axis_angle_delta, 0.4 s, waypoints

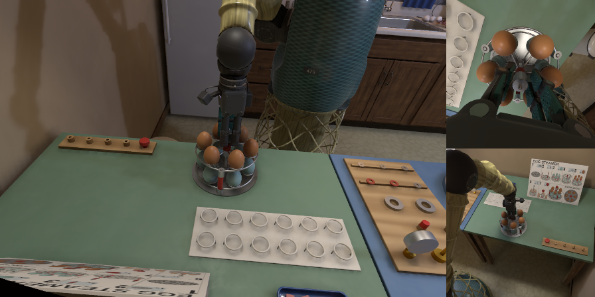R 677 -138 137, 0 0 -100, -84 -54 0, 33. Base. Camera 1211 59 541, -73 -28 -62, -41 91 6

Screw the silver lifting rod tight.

position: 0.0 0.1 0.1; rotation: 0.00 0.00 1.00 48.0
base: 0.0 0.0 0.0
